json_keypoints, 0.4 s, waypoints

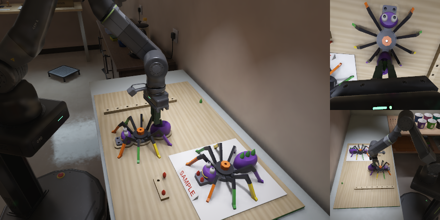R 562 91 893, 0 0 -100, -65 76 0, 13. Base. Camera 708 -548 1399, -14 81 -57, 98 19 2
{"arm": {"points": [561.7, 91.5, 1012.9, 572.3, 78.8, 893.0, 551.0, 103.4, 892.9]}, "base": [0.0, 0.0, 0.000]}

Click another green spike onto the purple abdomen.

{"arm": {"points": [561.6, 91.1, 1004.2, 568.1, 83.1, 884.3, 555.0, 98.2, 884.2]}, "base": [-0.2, 0.1, 0.000]}
